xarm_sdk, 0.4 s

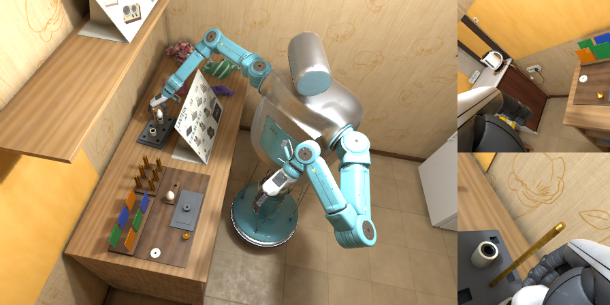R 359 -624 95, 0 1 -100, 88 -47 0, 28, tips 15 24 124, 24 67 126, 7 68 126. L 376 171 387, 0 0 -100, -100 0 0, 96, tips 15 12 123, 21 -106 124, 4 -106 125. Base. Camera 807 391 1271, -41 -41 -82, -77 63 7
right.set_servo_cartesian([359.1, -624.0, 95.1, -179.8, -0.2, 62.2])
right.set_gripper_position(249)
right.move_thumb(14.8, 24.3, 124.2)
right.move_index(23.8, 67.0, 125.6)
right.move_middle(6.7, 67.7, 125.7)
left.set_servo_cartesian([375.7, 171.1, 387.4, 180.0, 0.0, -90.0])
left.set_gripper_position(850)
left.move_thumb(15.2, 12.0, 123.1)
left.move_index(21.2, -105.7, 124.2)
left.move_middle(4.1, -106.2, 125.3)
base.move(0.0, 0.0, 0.0)

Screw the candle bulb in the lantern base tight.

right.set_servo_cartesian([358.9, -625.4, 95.0, -179.9, 0.2, 22.9])
right.set_gripper_position(109)
right.move_thumb(15.7, 38.3, 121.4)
right.move_index(22.6, 60.1, 123.5)
right.move_middle(5.9, 58.9, 122.8)
left.set_servo_cartesian([375.9, 171.3, 387.6, 180.0, 0.0, -90.0])
base.move(-0.1, -0.1, 0.0)
